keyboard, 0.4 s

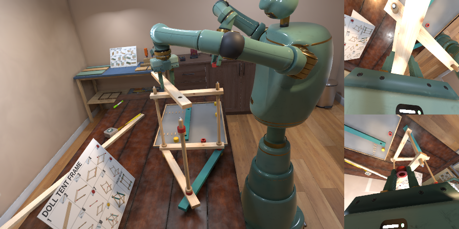R 174 334 1090, -32 93 -21, 55 0 -83, 27. L -64 361 942, 0 100 0, 94 0 33, 37. Base. Camera 825, -6 48 88, 99 12 0

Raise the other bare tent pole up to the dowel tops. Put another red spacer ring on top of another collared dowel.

R> x26 L> x37 B 0 62 -0.1
